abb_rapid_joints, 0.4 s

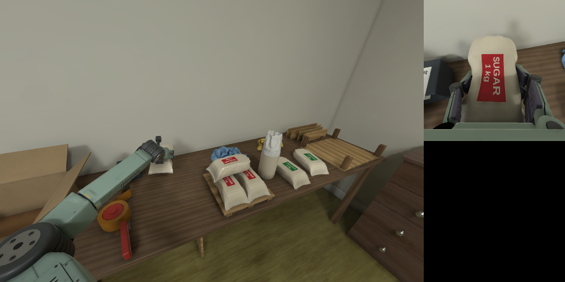R joints -46 90 86 91 123 52 -43, 967 -38 125, 76 -17 -62, -22 -97 -1, 74. Torso joints 597. Base. Camera 241 -33 593, 81 -32 -48, -37 -93 0
MoveAbsJ [-46.0,89.8,86.2,91.4,122.7,52.1,-42.8], vmax, fine, tool0;
g_MoveTo 74.0;
Set_torso [596.9];
Set_base [0.0,0.0,0.0];

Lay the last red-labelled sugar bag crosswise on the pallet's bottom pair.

MoveAbsJ [-47.9,93.2,81.1,98.9,108.1,52.1,-29.2], vmax, fine, tool0;
g_MoveTo 69.9;
